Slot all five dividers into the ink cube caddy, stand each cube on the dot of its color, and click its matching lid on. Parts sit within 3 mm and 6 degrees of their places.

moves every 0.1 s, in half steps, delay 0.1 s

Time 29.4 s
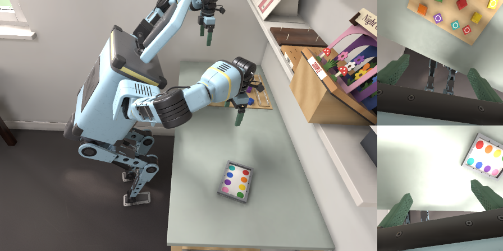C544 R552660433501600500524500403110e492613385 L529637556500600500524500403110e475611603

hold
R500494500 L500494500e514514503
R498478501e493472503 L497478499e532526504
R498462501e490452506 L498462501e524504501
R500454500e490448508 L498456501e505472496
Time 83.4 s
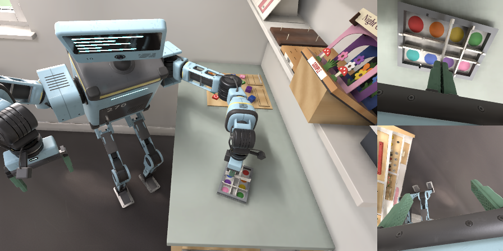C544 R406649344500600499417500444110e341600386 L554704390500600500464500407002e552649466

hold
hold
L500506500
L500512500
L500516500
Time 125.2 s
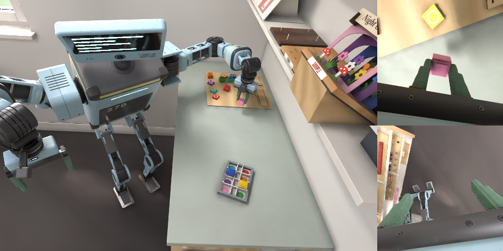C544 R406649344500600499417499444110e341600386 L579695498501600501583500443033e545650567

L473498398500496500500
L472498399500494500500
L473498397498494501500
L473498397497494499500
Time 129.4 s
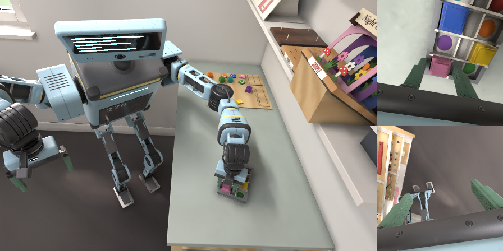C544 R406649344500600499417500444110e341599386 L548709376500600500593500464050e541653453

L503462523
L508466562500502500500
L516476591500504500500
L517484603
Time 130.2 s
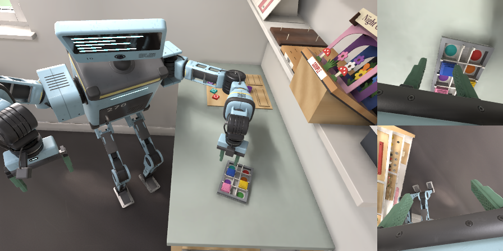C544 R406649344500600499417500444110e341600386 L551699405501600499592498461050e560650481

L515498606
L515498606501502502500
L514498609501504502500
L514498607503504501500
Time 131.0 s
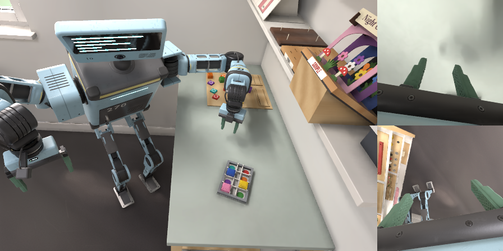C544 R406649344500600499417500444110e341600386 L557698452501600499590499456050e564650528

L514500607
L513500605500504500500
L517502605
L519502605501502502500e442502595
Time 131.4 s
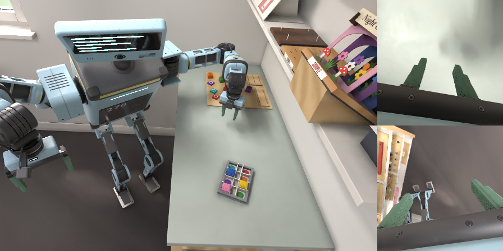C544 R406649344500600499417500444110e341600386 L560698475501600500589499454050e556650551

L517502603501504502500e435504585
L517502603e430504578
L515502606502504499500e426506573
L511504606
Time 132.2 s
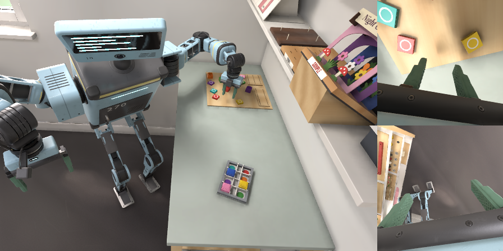C544 R406649344500600499417500444110e341599386 L565700521500600499586500449050e523651585

L513508601502504499500e434504529
L513510594e443502524
L510512576500502500500e457502516
L506514552e471502510
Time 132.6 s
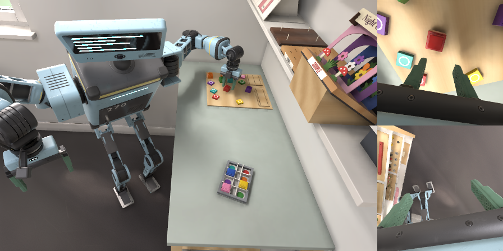C544 R406649344500600499417500444110e341599386 L568701543500600500585500447050e509652591

L503510529e486502503
L502504510
L501500502
hold
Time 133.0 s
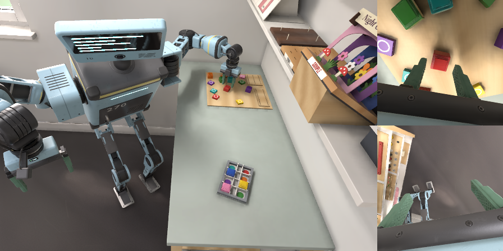C544 R406649344500600499417500444110e341600386 L569703551500600500585500447050e505652592

hold
L500512500
L500522500
L500524500
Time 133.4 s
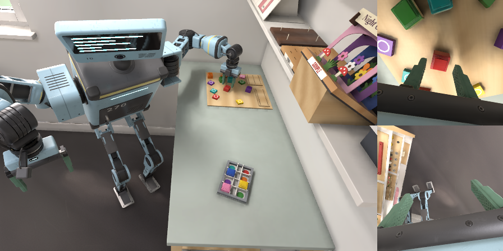C544 R406649344500600499417500444110e341599386 L569704551500600500585500447050e505652592

L500520500
hold
hold
L500500500500500500460
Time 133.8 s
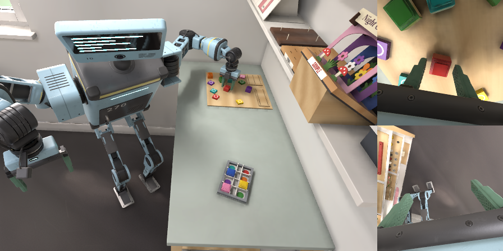C544 R406649344500600499417500444110e341599386 L569708551500600500585500447050e505653592

L500500500500500500460
L500500500500500500460
L500500500500500500466
L500494500
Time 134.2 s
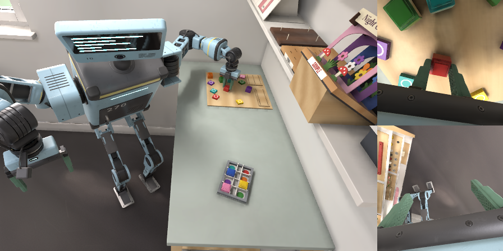C544 R406649344500600499417500444110e341599386 L569708550501600500585500447033e505653592

L500466500e502498499
L499440492e507492497
L500446457e530486490
L501464418500498500500e553490482
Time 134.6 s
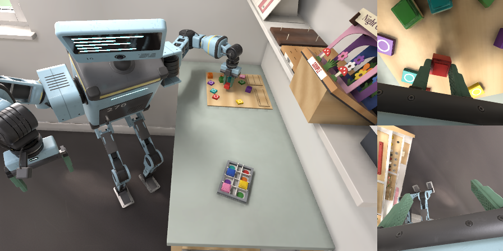C544 R406649344500600499417499444110e341600386 L569701550501600500585499447033e505652592

L503478397500496500500e571494473
L504488394500496500500e577498466
L502492395500496500500e578494459
L502494393e579496455
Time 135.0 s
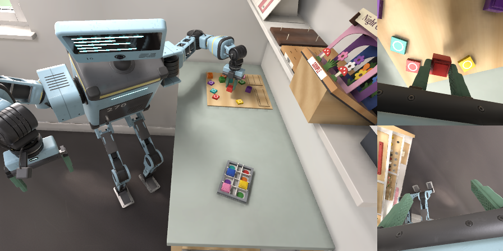C544 R406649344500600499417499444110e341599386 L570696530501600501586500449033e519650587

L502496393498496501500e582498442
L502496393e580498437
L502498395500496500500e576498432
L502498393e574502427
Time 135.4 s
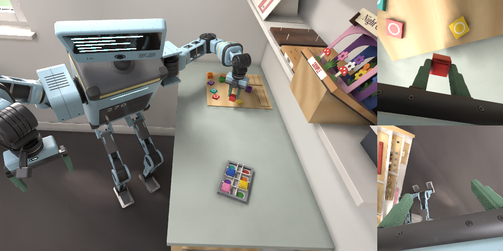C544 R406649344500600499417499444110e341599386 L570695507500600500587500451033e537649575

L502498393500496500500
L502498393497496499500
L501500396497496499500
L502500395
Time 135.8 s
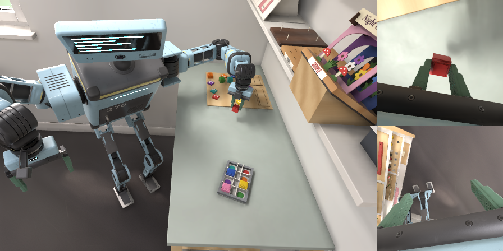C544 R406649344500600499417499444110e341600386 L571694483500600500589500454033e553649557

L502500393500496500500
L500502394500496500500
L502502393500496500500
L502502395e520498401
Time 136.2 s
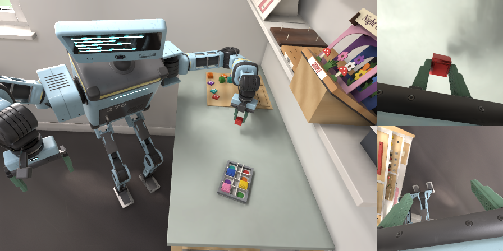C544 R406649344500600499417499444110e341600386 L571695460500600500590500457033e562650535

L500502394497496499500e513494400
L501502396
L502504395499496498500
L502506395500496500500
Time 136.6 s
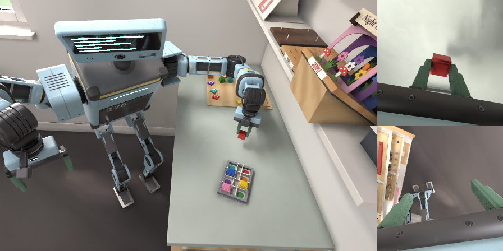C544 R406649344500600499417499444110e341600386 L572695437500600500591500459033e566650512

L500508394500496500500
L501508396
L502510404497498499500
L502512415497496499500
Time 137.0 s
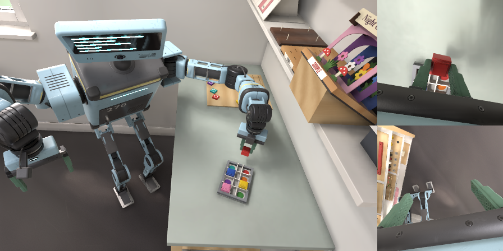C544 R406649344500600499417499444110e341600386 L572697413500600501592500462033e562651488

L502514436
L503512460
L503508481
hold
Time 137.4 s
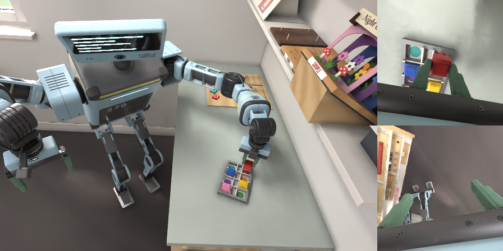C544 R406649344500600499417499444110e341600386 L573699399500600500593500463033e556651474

hold
hold
L501508502
L501518502
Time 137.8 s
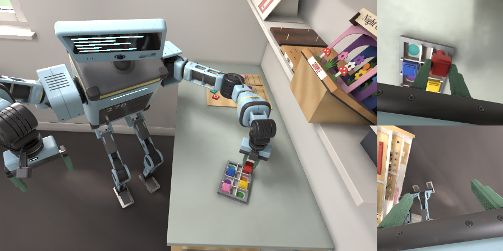C544 R406649344500600499417499444110e341600386 L573700398501600500593499463033e556651473

L500526500499498498500
L500528500
L500528500500500500500
L500528500
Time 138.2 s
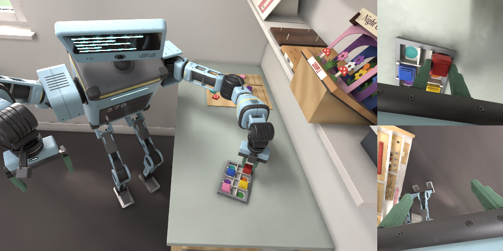C544 R406649344500600499417500444110e341600386 L573705398501600499593498464033e556654474

L500520500
hold
L500502500
hold
L500502500500500500517
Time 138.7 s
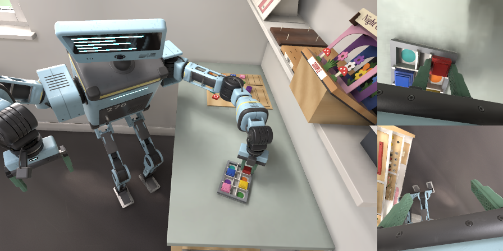C544 R406649344500600499417500444110e341600386 L573708399501600499593499464033e556655474

hold
hold
hold
L500496500
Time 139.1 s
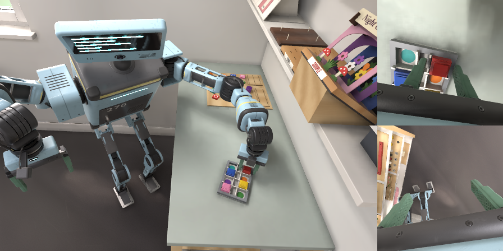C544 R406649344500600499417500444110e341600386 L573709399501600500593499464050e556655474

L500480500
L500466506
L508464540
L517470579500502500500
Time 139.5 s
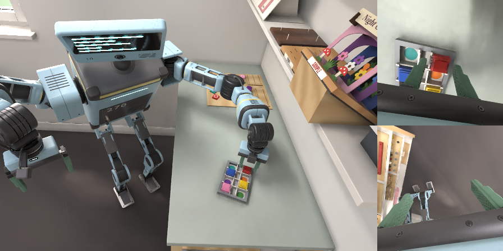C544 R406649344500600499417500444110e341600386 L573704400501600499593499464050e557654474

L524478600e537488601
L524486605
L524492605501502502500
L524494607
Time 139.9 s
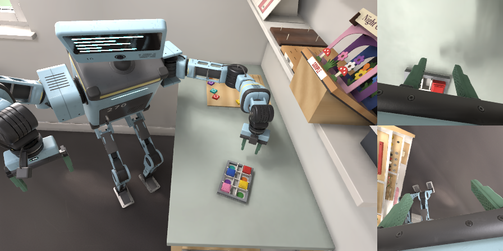C544 R406649344500600499417500444110e341600386 L577700422501600499593498463050e564652495

L523496609503502501500
L522496606
L524496605500502500500
L524498605500502500500
